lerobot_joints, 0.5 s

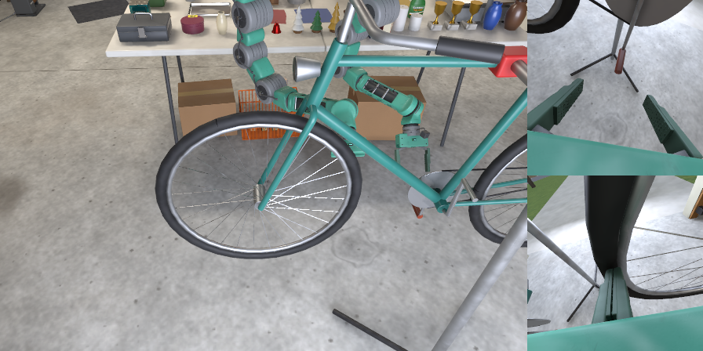R joints -37 -6 43 71 -18 -71 62, 589 53 791, 87 -1 -50, -1 -100 0, 0. L joints 32 -45 24 114 44 -66 -22, 373 365 625, 70 0 -72, 0 -100 0, 104. Torso joints 115. Base. Camera 1510 -285 1700, -73 4 -69, 6 100 0
{"right_j1.pos": -37.5, "right_j2.pos": -6.4, "right_j3.pos": 43.4, "right_j4.pos": 71.1, "right_j5.pos": -18.2, "right_j6.pos": -71.1, "right_j7.pos": 61.8, "right_grip.pos": 0, "left_j1.pos": 32.1, "left_j2.pos": -44.5, "left_j3.pos": 23.8, "left_j4.pos": 113.5, "left_j5.pos": 44.4, "left_j6.pos": -66.0, "left_j7.pos": -21.7, "left_grip.pos": 100, "t1.pos": 115.3, "forward.pos": 0.0, "left.pos": 0.0, "turn_left.pos": 0.0}

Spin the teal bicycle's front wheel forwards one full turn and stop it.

{"right_j1.pos": -32.4, "right_j2.pos": -9.8, "right_j3.pos": 52.7, "right_j4.pos": 80.9, "right_j5.pos": -9.7, "right_j6.pos": -79.1, "right_j7.pos": 51.9, "right_grip.pos": 0, "left_j1.pos": 32.0, "left_j2.pos": -44.5, "left_j3.pos": 23.8, "left_j4.pos": 113.5, "left_j5.pos": 44.3, "left_j6.pos": -66.0, "left_j7.pos": -21.6, "left_grip.pos": 100, "t1.pos": 115.3, "forward.pos": 0.0, "left.pos": 0.0, "turn_left.pos": 0.0}
